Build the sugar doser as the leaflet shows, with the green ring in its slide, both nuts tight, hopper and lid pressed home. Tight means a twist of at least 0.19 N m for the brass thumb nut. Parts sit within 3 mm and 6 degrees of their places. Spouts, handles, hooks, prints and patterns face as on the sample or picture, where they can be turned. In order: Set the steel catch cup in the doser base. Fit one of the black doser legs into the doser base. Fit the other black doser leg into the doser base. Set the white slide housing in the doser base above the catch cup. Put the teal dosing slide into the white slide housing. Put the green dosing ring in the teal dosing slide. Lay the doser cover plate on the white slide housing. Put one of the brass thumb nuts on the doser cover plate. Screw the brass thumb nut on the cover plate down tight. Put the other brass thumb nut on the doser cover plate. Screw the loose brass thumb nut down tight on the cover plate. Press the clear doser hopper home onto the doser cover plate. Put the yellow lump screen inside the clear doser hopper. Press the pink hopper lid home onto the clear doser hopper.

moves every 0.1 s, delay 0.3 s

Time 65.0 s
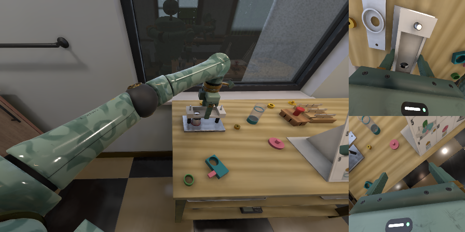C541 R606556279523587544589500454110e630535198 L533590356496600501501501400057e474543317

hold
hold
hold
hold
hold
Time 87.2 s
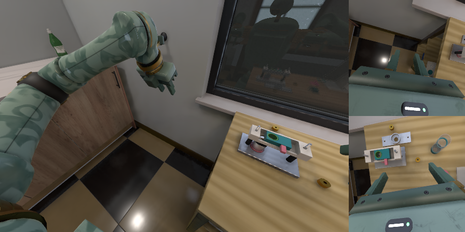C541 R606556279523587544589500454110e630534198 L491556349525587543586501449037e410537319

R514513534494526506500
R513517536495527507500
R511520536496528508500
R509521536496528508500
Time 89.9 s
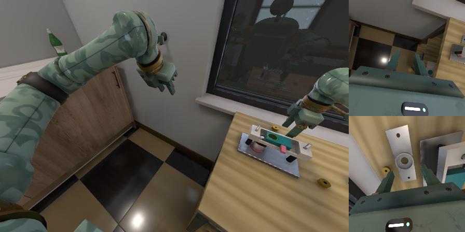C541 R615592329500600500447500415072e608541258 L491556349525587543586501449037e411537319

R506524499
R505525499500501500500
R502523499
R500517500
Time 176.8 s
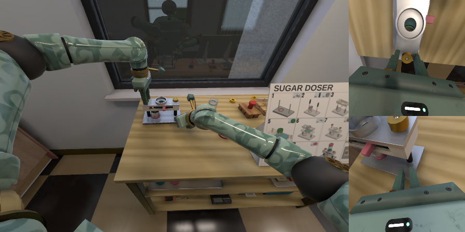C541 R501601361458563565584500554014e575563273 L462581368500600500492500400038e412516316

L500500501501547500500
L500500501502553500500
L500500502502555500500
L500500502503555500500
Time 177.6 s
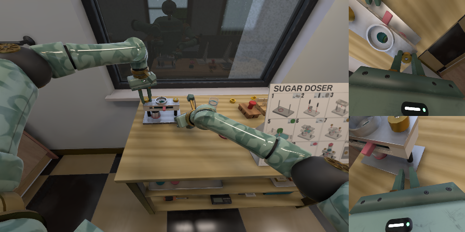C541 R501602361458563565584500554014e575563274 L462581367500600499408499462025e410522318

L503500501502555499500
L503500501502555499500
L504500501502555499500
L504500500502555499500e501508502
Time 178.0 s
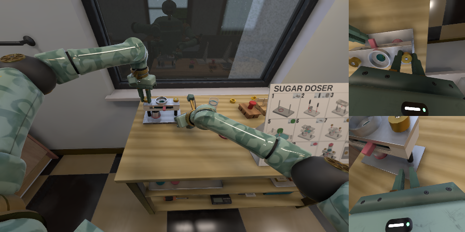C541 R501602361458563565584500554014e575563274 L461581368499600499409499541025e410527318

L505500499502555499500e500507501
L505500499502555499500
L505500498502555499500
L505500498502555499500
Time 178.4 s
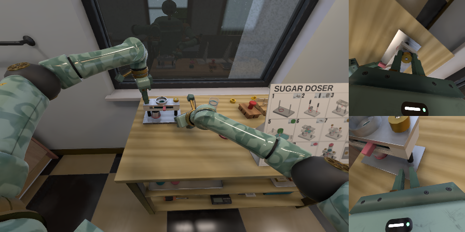C541 R501602361458563565584500554014e575563273 L461581368499600500468500595025e409531318

L505500497502555499500
L505500497502555499500
L504500498502555499500
L504500498502555499500
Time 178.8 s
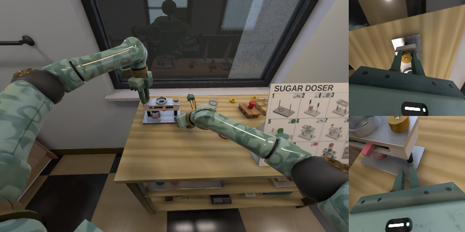C541 R501602361458563565584500554014e575563273 L461581368499600500547501588025e409535319

L503500498502555499500
L502500497502556499500
L501500497501554499500
L501500498501554500500
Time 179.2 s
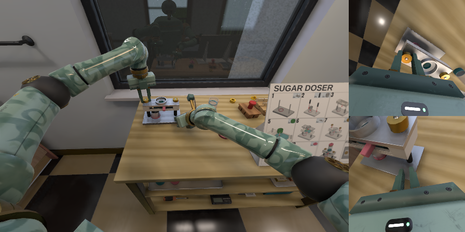C541 R501602361458563565584500554014e575563273 L461581368499600500597501526025e410540319

L500500498501554500500
L499500499501555500500
L498500499501555500500
L497500500502555500500
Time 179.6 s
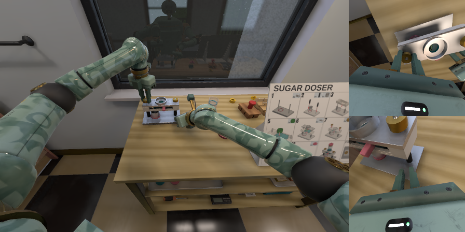C541 R501602361458563565584500554014e575563273 L462581368500600500585500447025e412545319

L497500500502551500500
L497500501502532500500
hold
L496500502501502501500
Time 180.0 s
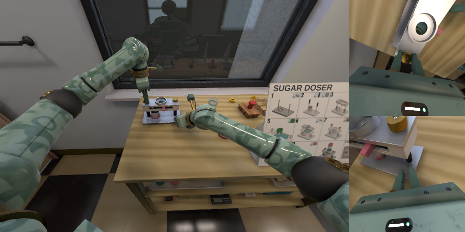C541 R501602361458563565584500554014e574563273 L463581367500600500518499402025e413550320

hold
hold
L496500502501492501513
L496500502501482501500
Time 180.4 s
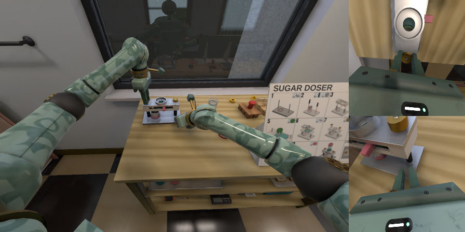C541 R501602361458563565584500554014e574563274 L463581367501600499490499401025e414552320

L498500501500467500500
L500500500499453500500
L501499500499447500500
L500499500499446500500
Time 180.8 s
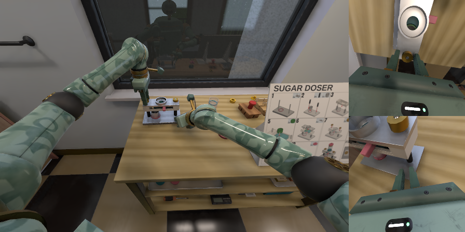C541 R501602361458563565584500554014e575563273 L462581368500600500502500400038e414551320

L500500500499445499500
L500500500499446499500
L500499500499447500500
L501499500498447500500
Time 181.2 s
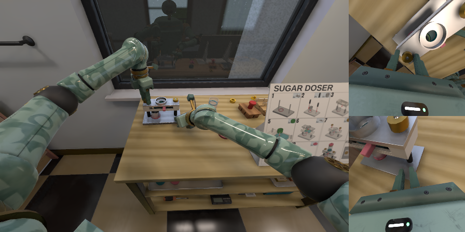C541 R501602361458563565584500554014e575563273 L462581368500600500570500429038e412546319

L501499500499446499500
L500499500499446499500
L500500499499446499500
L500500499498447500500
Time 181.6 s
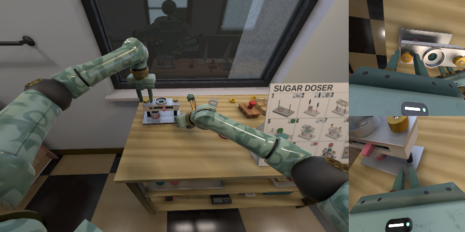C541 R501602361458563565584500554014e575563273 L462581368500600500600500503038e410541319

L500499500498447500500
L501499500499446500500
L500500500499446499500
L500500500499446499500
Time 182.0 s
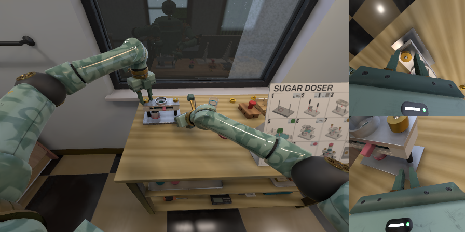C541 R501602361458563565584500554014e575563273 L462582368500600500566500575038e409536319

L500499500498446499500
L501499499498447499500
L500500500499447500500
L500500500499446500500
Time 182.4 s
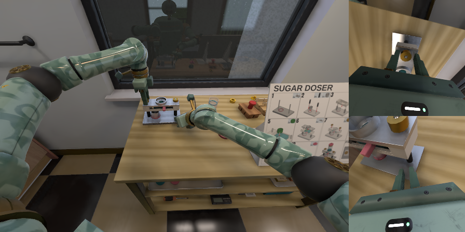C541 R501602361458563565584500554014e575563273 L462582368500600501490499599038e409532318

L501499500498446499500
L501499499498446499500
L500500499499447500500
L500500500499447500500
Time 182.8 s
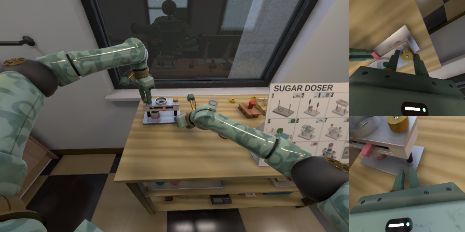C541 R501602361458563565584500554014e575563273 L462581368500600501421500561038e409528318

L500499500499446499500e501488498
L500499500499446499500
L501500500498447499500
L500500500498446499500
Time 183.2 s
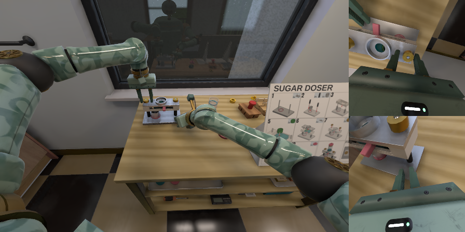C541 R501602361458563565584500554014e575563273 L462581368500600500401500484038e410524318

L500499500499446500500e504485498
L500499499499451500500
L501500500499469500500
L500500500
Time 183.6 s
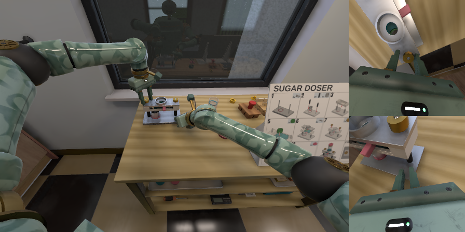C541 R501602361458563565584500554014e575563273 L462582368500600500445500416038e411519317

hold
hold
L500500500501508500462
L500500500501518500500
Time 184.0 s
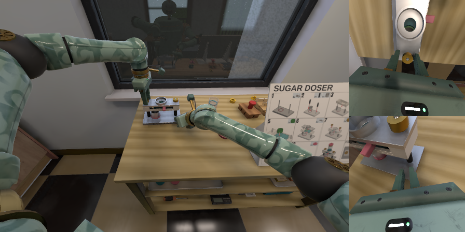C541 R501602361458563565584500554014e575563273 L462581368500600500490500400038e412515316

L500500500501533500500
L500499501501546500500
L500499501502553500500
L500499502502554500500
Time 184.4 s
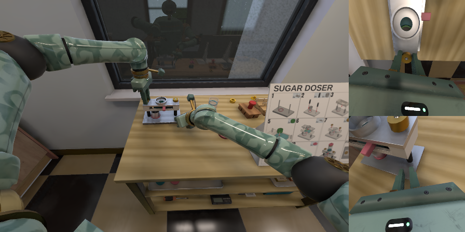C541 R501602361458563565584500554014e575563274 L462581368500600500477500403025e412516317

L501499502502554500500
L501499502502554500500
L501499502502554499500
L502499502502553499500
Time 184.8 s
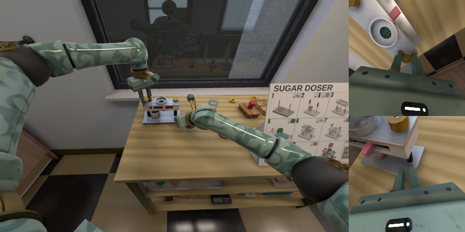C541 R501602361458563565584500554014e575563274 L462582367500600499417499444025e410521317

L502499502502553499500e499507501
L503499501502554499500
L503499501502554499500
L504499501502554499500
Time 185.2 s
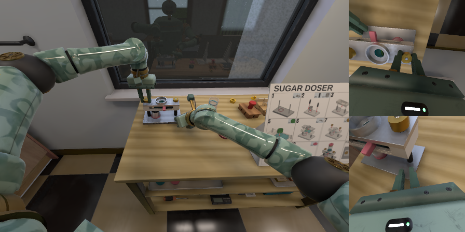C541 R501602361458563565584500554014e575563274 L461582368499600499402499521025e410526318

L504499500502554499500
L504499500502555499500
L505499499502554499500
L505499499502554499500
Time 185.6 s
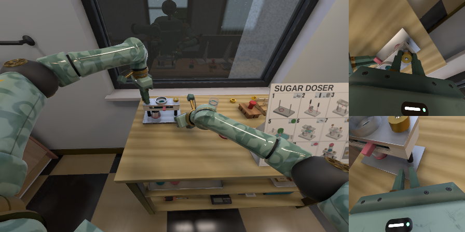C541 R501601361458563565584500554014e575563273 L461581368499600499447500585025e409530318

L505499498502554499500
L505499498502554499500
L504499497502554499500
L504499497502555499500
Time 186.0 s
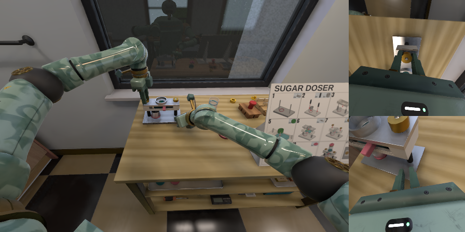C541 R501601361458563565584500554014e575563273 L461581368499600499525501597025e410534319

L504499498502554499500
L503499498501554499500
L503499498501554499500
L502499498501554499500
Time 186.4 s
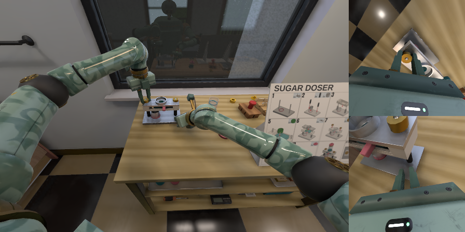C541 R501601361458563565584500554014e575563273 L461581368499600500587501549025e410539319

L501499498501553499500
L500500498502554499500
L500500498502554499500
L499500498501554500500
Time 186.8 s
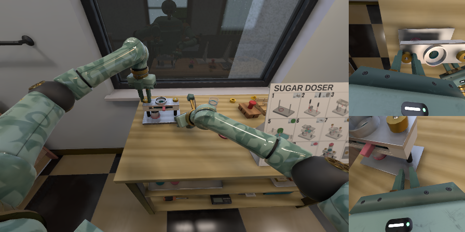C541 R501601361458563565584500554014e575563273 L462581368499600500596501471025e411544319

L498500499501553500500
L498500499501550500500
L498500500501531500500
L497500501501511500500
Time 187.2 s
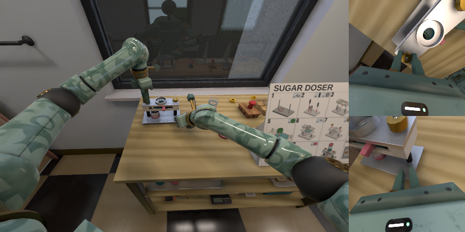C541 R501601361458563565584500554014e575563273 L462581368500600500544500410025e413549319

L497500501
hold
L497500501501499500513
L497500501501492500500
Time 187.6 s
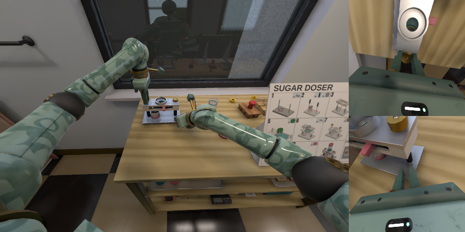C541 R501601361458563565584500554014e574563273 L463582368501600499498499400025e414552320

L497500501501483500500
L500499500500469500500
L501499499499457500500
L501499500499451500500
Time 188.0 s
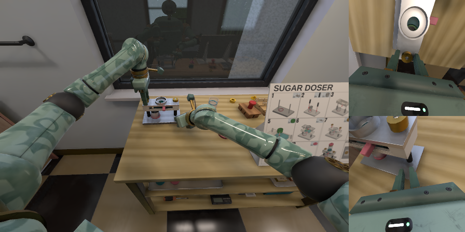C541 R501601361458563565584500554014e575563273 L462582368501600500503500400038e414552319

L500499500499451500500
L500499500499451499500
L500500500499451499500
L500500500499451500500
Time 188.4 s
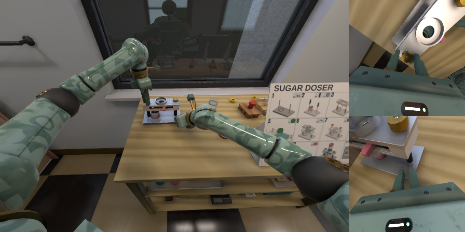C541 R501601361458563565584500554014e575563273 L462582368500600500558500419038e412547319

L500499500499451500500
L500499500499450499500
L500500500499451499500
L500500500498451500500
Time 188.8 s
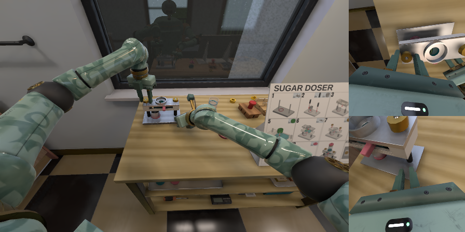C541 R501601361458563565584500554014e575563273 L462582368500600500598500479038e410543319

L501499499498451500500
L501499499499452499500
L500499500499451499500
L499500500499450500500
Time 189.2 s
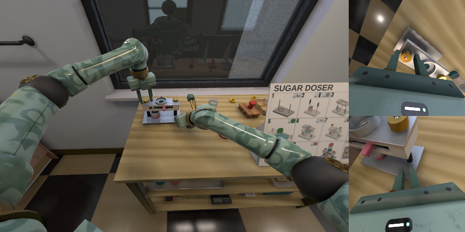C541 R501601361458563565584500554014e575563273 L462582368500600500585500552038e410538319

L500500500499455500500
L500499500499471500500
L500499500
hold
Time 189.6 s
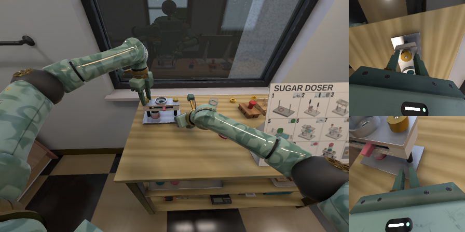C541 R501601361458563565584500554014e575563273 L462582368500600500527500596038e409534319

hold
hold
L499500499500508500462
L499500499501517500500
L499500499501528500500
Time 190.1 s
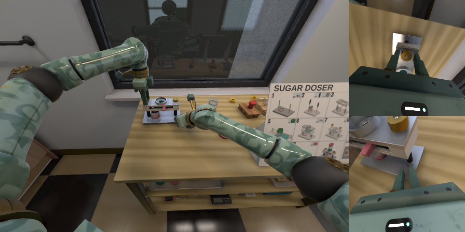C541 R501601361458563565584500554014e575563273 L462581368500600500502500600038e409533319

L499500499501537500500
L499500500502542500500
L499500500502543500500
L499500500502542500500
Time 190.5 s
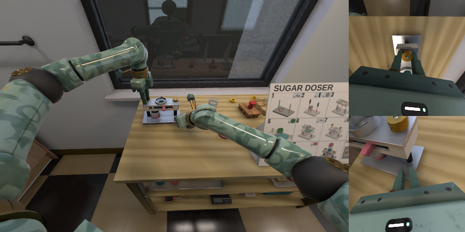C541 R501601361458563565584500554014e575563273 L462581367500600500526500596025e409534318

L499500500502539500500
L499500500502524499500
hold
L500500501501501499500
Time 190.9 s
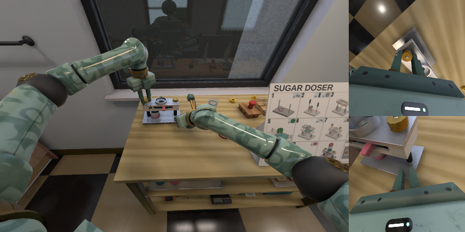C541 R501601361458563565584500554014e575563273 L462581367500600499579501562025e409538319

hold
hold
L499500500501507499507
L499500500501516499500
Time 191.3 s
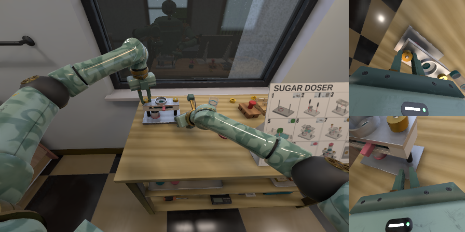C541 R501601361458563565584500554014e575563274 L462582367500600499590501543025e410539319

L499500501501525499500
L500500501502531500500
L500500501502533500500
L500500500501532500507
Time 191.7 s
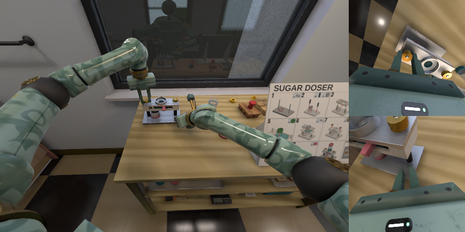C541 R501601361458563565584500554014e575563273 L462582367500600499596500528025e409540319

L500500499500521500507
hold
hold
L500500500500501499513
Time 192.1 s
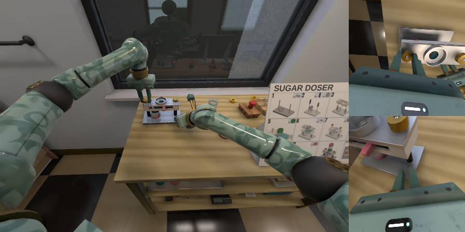C541 R501601361458563565584500554014e575563273 L462581367500600500599500484027e410543319

hold
L500500500500500500500
hold
hold
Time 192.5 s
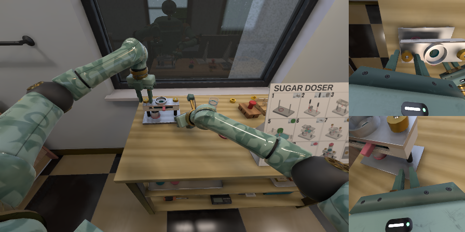C541 R501601361458563565584500554014e575563273 L462582367500600500598500480040e410543319

hold
R503494495500500500500 L500489500
R507484489 L502477499501500500500
R510475485 L508468498503502499500
R513474482500502500500 L515466498506505498500
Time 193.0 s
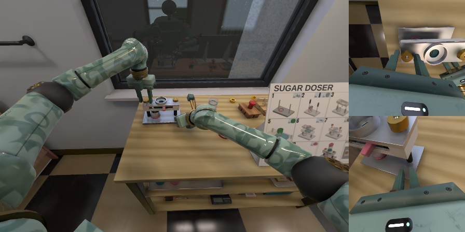C541 R501601361458563565584500554014e575563273 L462582367500600500598500480040e410543319

R521476478498505500500 L530474499508507498500
R529479473495508499500 L544485499510509497500
R535481470494510499500 L552493499510509495500
R536481468494511499500 L553497498510509495500
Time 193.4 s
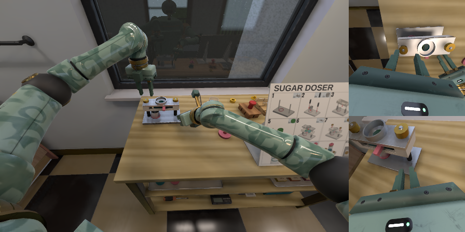C541 R505593355459563566585500553014e583559271 L465569367502600505597499477040e412537320

R537480466493512498500 L553499498510509495500
R538481466493512498500 L553499498510508495500
R538481467493511498500 L553499498510508494500
R538481466493512499500 L554499497510509494500
